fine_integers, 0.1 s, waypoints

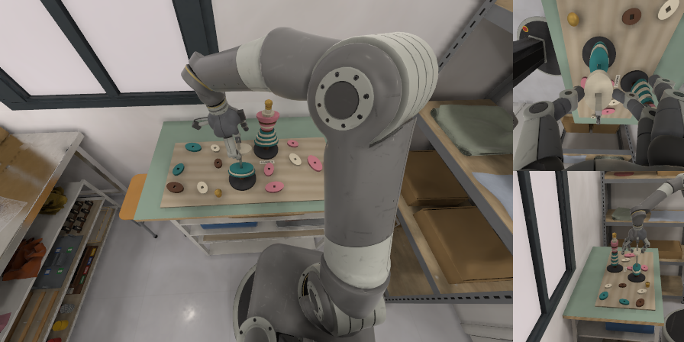R 455 328 229, 5 -22 -97, 97 23 0, 48, tips 0 -37 175, 30 94 176, 0 34 177, -30 94 176. Base. Camera 10 170 768, 55 11 -83, 19 -98 0
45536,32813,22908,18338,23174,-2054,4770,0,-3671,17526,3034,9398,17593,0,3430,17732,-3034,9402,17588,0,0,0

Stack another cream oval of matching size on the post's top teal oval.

45412,32990,20829,17544,22390,-3203,3243,0,-2847,17382,3034,9403,17587,0,2216,17465,-3034,9407,17582,0,0,0
